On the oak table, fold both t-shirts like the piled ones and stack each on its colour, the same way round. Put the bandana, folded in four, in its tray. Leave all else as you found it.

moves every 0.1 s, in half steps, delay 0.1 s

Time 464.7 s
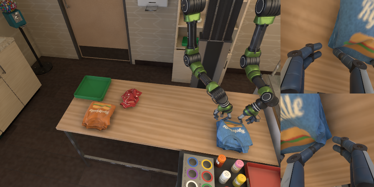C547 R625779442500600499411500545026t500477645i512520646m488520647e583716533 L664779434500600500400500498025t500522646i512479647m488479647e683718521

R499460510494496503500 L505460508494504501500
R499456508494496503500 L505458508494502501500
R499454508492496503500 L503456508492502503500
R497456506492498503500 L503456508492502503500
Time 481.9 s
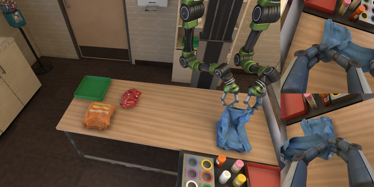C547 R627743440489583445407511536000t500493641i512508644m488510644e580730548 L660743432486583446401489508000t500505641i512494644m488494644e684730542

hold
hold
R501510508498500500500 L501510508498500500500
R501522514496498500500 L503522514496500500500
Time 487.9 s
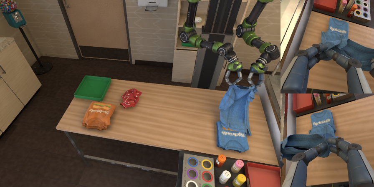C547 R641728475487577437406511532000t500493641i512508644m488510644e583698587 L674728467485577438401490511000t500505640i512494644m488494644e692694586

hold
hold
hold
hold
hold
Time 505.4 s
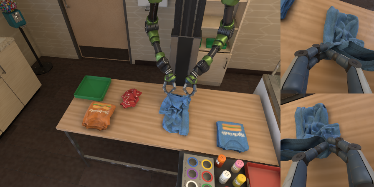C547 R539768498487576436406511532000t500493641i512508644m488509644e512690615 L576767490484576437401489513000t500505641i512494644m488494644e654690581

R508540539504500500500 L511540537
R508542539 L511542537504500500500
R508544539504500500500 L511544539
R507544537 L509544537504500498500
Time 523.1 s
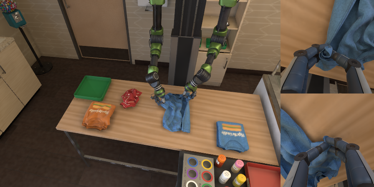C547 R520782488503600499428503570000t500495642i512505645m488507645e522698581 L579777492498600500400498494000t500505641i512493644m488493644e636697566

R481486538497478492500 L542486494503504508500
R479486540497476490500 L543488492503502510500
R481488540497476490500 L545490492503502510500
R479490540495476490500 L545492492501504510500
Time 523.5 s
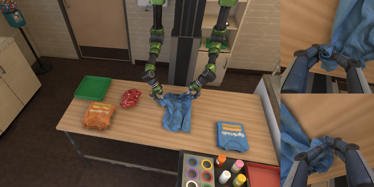C547 R518781493507600498421507561000t500495642i512505645m488507645e523698583 L584775491493600502400493496000t500505641i512493644m488493644e635696568

R479492540495476490500 L546494494501504510500
R479496538495476490500 L546496494501504510500
R481498538495476492500 L544498494503504510500
R483498536495478492500 L542500494503504510500
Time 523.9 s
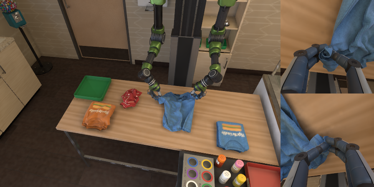C547 R515779499513599497415513550000t500495642i512505645m488507645e524698585 L591775489487599503401487498000t500505641i512493644m488493644e632696569

R483500534495478492500 L540504496501506510500
R483500534495478490500 L542506498501506510500
R483502532495478490500 L542510498501506510500
R483502532493478491500 L542512498501506510500
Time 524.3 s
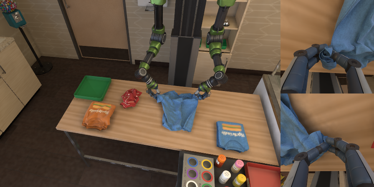C547 R512780504518598496410518539000t500495642i512505645m488507645e525698585 L598775489482598504402482500000t500505641i512493644m488493644e630697568

R483504532493478491500 L542514500501506510500
R483504532493480491500 L540514500501506510500
R488502523495484492500 L528512502
L516506501500504504500
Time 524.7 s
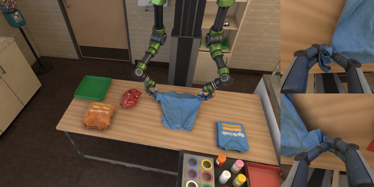C547 R509780509524597494407524528000t500496642i512505645m488507645e525698583 L604778488476597505403476503000t500505641i512493644m488493644e628697566

R497500506
hold
L502500502
hold
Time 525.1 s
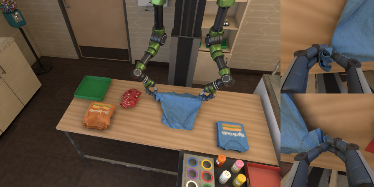C547 R509780510525597494407526525000t500496642i512505645m488507645e525698582 L605778488475597506403475505000t500505641i512493644m488493644e627697564

hold
hold
hold
R500498502
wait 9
R500512502 L500512502
R500524502 L500524502
R500532502 L500534502
R500536504 L500536502
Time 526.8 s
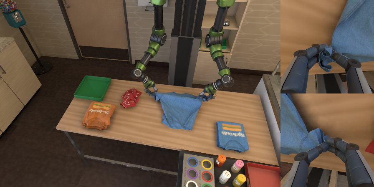C547 R509782510525597494407526525000t500496642i512505645m488507645e524698582 L605780488475597506403475505000t500505641i512493644m488493644e627697563

R500534502 L500536502
R500532502500500502500 L500532502
R500528502 L500528502500500498500
R502524502 L500524502
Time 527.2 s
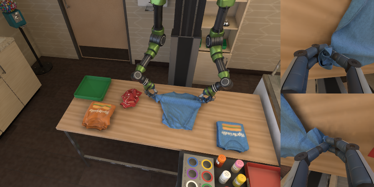C547 R509787510525597494407526525000t500496642i512505645m488507645e523698580 L605786488475597506403475505000t500505641i512493644m488493644e628698561

R502518502500500502500 L500518504
R500512502 L500512502498500498500
R500506502500500504500 L500506502
Rt500523485 L500502502498500496500t500481489i500516492m500518491
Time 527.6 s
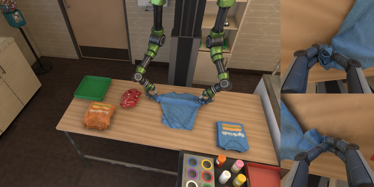C547 R509791510524597495406525525000t500496642i512505645m488507645e522698578 L605789488476597506403476505000t500505641i512493644m488493644e628698560

R500500502500500504500t500516490i500486493m500484492 Lt500486493i500512495m500513494
R498498502500500504500t500502499i500499499m500497498 L502500502500500496500t500489494i500509496m500511495
R498498502500500504500t500492503i500507502m500505501 L504500502499500494500t500493497i500505498m500507497
R498498502501500506500t500489504i500509502m500508502 L506500501t500504502i500497501m500498501
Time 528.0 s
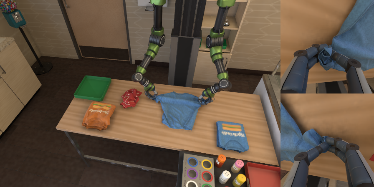C547 R508791510522597495406523525000t500495642i512505645m488507645e522698579 L605789488478597505403478505000t500505641i512493644m488493645e628698560

R496498502501500506500t500487504i500510502m500510502 L506500501497500494500t500513504i500490502m500491502
R496498504501500508500t500493501i500506501m500506501 L508498503497500494500i500491502
R494498505501500508500t500496500i500504500m500504500 L508498503497500492500t500514502i500489501m500488501
R494498505503500508500i500503500 L510498503497500492500t500505501i500495501m500495501
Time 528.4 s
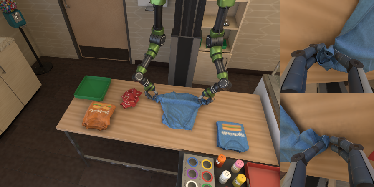C547 R508791510519598495405519525016t500483646i512516647m488516647e523698580 L606790488481598504402481505014t500517645i512485646m488485646e628698561

R494496503503500508500 L510498501497500492500t500505500i500494500m500495500
R492496503503500508500i500501500m500501500 L512498501497498492500t500503500m500497500
R488496503501500510500 L516500503499498490500i500497500
R486496505501500510500 L522500504499498488500i500498500m500498500
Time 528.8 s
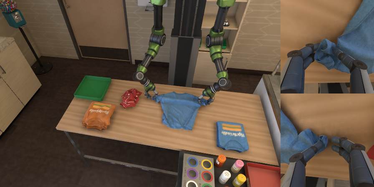C547 R507791510514599497404515526019t500481646i512518647m488518647e523698581 L608789488486599503401485505027t500523645i512478646m488479647e628697563

R482496506501500512500 L530500503497496486500
R479496508503500514500 L535498505497496486500
R481496508503500514500 L535498505497496486500
R482492506503500512500 L530496503497496488500
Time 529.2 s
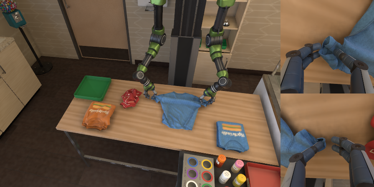C547 R503790511508600498404508526020t500481646i512518647m488518647e524698582 L613790489492600502400492503029t500524646i512477646m488477647e627697565

R490486501503500510500 L520492502497496490500
R496476498t500499500i500501500 L512484499
R499464494501502506500 L506470497499500494500
R501452488500504504500m500501500 L504458496i500501500
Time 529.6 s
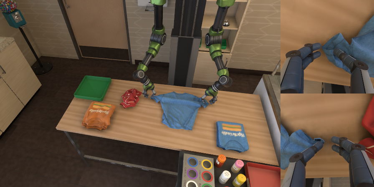C547 R502789511503600499403503526020t500481646i512518647m488518647e525698583 L616789489497600500400497502029t500524646i512477646m488477647e627697566

R501444484500504504500 L501450494500500496500
R502444480500504504500 L499448492500500496500t500499500i500501500m500501500
R502452478 L499454490
R504462476500504502500 L497464488
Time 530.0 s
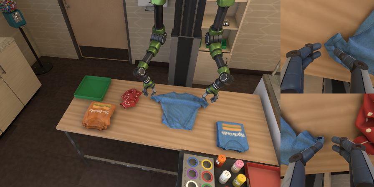C547 R502781509501600500404501528021t500480646i512519647m488519647e525698585 L616782487499600500400499502029t500524646i512478646m488477647e627697568

R504476474 L497476486
R504488474500504500500 L494486482
R506494471 L490492481
R505498469500504500500 L488496479
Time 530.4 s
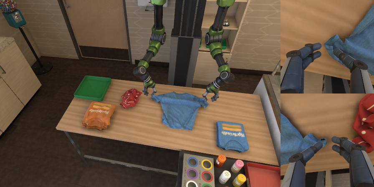C547 R502776505500600500404500529021t500480646i512519647m488519647e524698584 L616777485500600500400500502028t500523645i512478646m488478647e627697567

R507498465 L484496475
R509498463500504500500 L479496472t500499500m500501500
R511498461 L475496468i500501500
R510498459 L471496464
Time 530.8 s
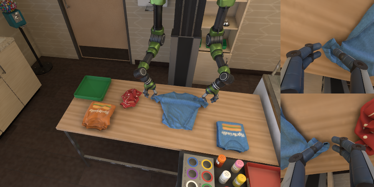C547 R503776498500600500405500531021t500480646i512519647m488519647e522698579 L613776480500600500400500502027t500522645i512478646m488479647e628697563

R512500457500504500500 L469498463
R512498453 L464496457498502500500
R514498451 L460498455i500501500
R514498451498502498500 L460496453
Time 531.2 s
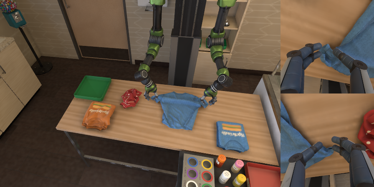C547 R505776491500600501406499533021t500480646i512519647m488519647e520698573 L608776474500600500400500502026t500522645i512479646m488479647e629698556

R513498465498502498500 L469498467
hold
R503498494
hold
